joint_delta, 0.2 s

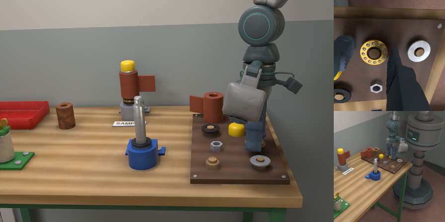R joints -12 49 114 22 16 -9, 503 125 24, 0 11 -99, 0 99 11, 56. Torso joints 330. Camera 424 831 399, 33 -86 -39, -94 -34 -5

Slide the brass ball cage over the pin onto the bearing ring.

R501503499500499498460
